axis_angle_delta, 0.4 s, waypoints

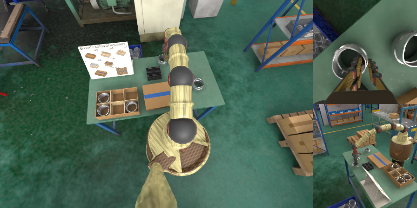R 663 -494 61, -1 1 -100, -91 -41 0, 16. Base. Camera 27 147 1021, 30 -24 -92, -62 -78 0

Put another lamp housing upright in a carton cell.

position: -0.1 0.9 7.8; rotation: -0.57 -0.64 -0.52 0.1; gripper: 0.0
base: 0.0 0.0 0.0
